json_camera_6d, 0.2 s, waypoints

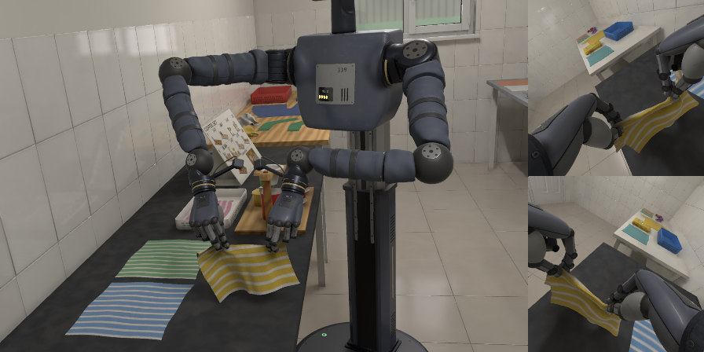R -103 172 1258, 31 91 26, -10 30 -95, 0, tips 16 39 126, 24 47 125, 7 51 127, -10 43 56, -22 41 51. L 26 172 1233, -11 93 35, 29 -31 91, 0, tips 17 -43 122, 22 -57 125, 8 -54 123, -10 -43 56, -22 -42 51. Base. Camera 706, -8 -95 -31
{"right": {"position": [-0.103, 0.172, 1.258], "rotation": [0.946, -0.268, -0.183, -0.097, 0.305, -0.947], "gripper": 0.000, "thumb": [0.016, 0.039, 0.126], "index": [0.024, 0.047, 0.125], "middle": [0.007, 0.051, 0.127], "ring": [-0.010, 0.043, 0.056], "little": [-0.022, 0.041, 0.051]}, "left": {"position": [0.026, 0.172, 1.233], "rotation": [-0.950, -0.202, 0.237, 0.291, -0.307, 0.906], "gripper": 0.000, "thumb": [0.017, -0.043, 0.122], "index": [0.022, -0.057, 0.125], "middle": [0.008, -0.054, 0.123], "ring": [-0.010, -0.043, 0.056], "little": [-0.022, -0.042, 0.051]}, "base": [0.000, 0.000, 0.000]}

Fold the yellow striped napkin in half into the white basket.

{"right": {"position": [-0.101, 0.156, 1.257], "rotation": [0.946, -0.268, -0.181, -0.094, 0.306, -0.947], "gripper": 0.000, "thumb": [0.019, 0.077, 0.107], "index": [0.019, 0.033, 0.118], "middle": [0.004, 0.032, 0.115], "ring": [-0.010, 0.043, 0.055], "little": [-0.021, 0.041, 0.051]}, "left": {"position": [0.029, 0.157, 1.232], "rotation": [-0.950, -0.201, 0.237, 0.291, -0.308, 0.906], "gripper": 0.000, "thumb": [0.019, -0.068, 0.109], "index": [0.020, -0.040, 0.118], "middle": [0.005, -0.043, 0.117], "ring": [-0.010, -0.043, 0.056], "little": [-0.021, -0.042, 0.051]}, "base": [0.000, 0.000, 0.000]}
